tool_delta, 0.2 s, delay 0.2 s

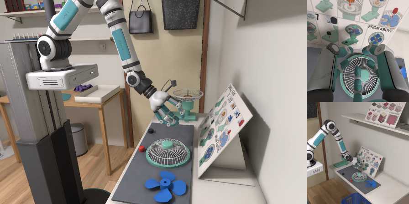R 94 341 749, 70 68 -24, -65 47 -60, 46, tips 0 -31 147, 29 -10 147, 18 25 147, -18 25 146, -30 -9 146. Base. Camera 1405, -1 33 94, 100 3 0

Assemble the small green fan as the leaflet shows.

R562607525473491516501t500500500i500500500m500500500r500500500l500501500
